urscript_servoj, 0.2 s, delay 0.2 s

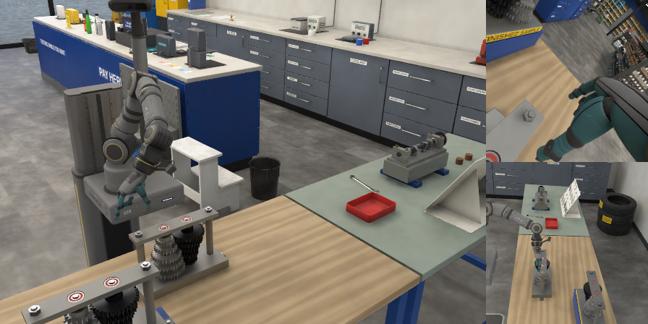R joints -45 23 -61 98 -17 62 84, 472 -135 1072, 1 1 -100, 4 -100 -1, 58, tips 14 -8 104, 13 88 104, 6 37 63. Torso joints 573. Base. Camera 1565 -546 1733, -74 53 -41, 59 81 0
servoj([-0.7882, 0.4030, -1.0567, 1.7064, -0.3049, 1.0774, 1.4593])
rq_move(72)
set_thumb([0.014, -0.008, 0.104])
set_index([0.013, 0.088, 0.104])
set_middle([0.006, 0.037, 0.063])
set_torso([0.573])
set_base([0.000, 0.000, 0.0000])

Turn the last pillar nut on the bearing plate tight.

servoj([-1.0717, 0.1562, -1.2431, 1.8565, -0.5258, 1.1536, 1.5755])
rq_move(62)
set_thumb([0.013, -0.011, 0.104])
set_index([0.013, 0.089, 0.103])
